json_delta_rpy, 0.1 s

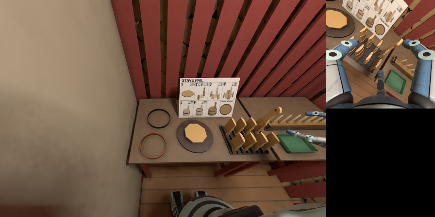R 276 -376 303, 78 23 -57, 27 -96 -2, 111, tips 0 -65 146, 54 31 146, -54 31 146. Base. Camera 50 209 700, 65 -1 -76, -2 -100 0

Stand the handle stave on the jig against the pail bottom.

{"arm": {"position": {"x": 24.6, "y": -6.7, "z": 2.8}, "rotation": {"roll": -1.0, "pitch": 8.4, "yaw": -2.5}, "grip": 0.66, "thumb": {"thumb_x": 0.0, "thumb_y": 3.1, "thumb_z": 0.0}, "index": {"index_x": -3.1, "index_y": -1.7, "index_z": -0.1}, "middle": {"middle_x": 3.1, "middle_y": -1.7, "middle_z": -0.1}}}
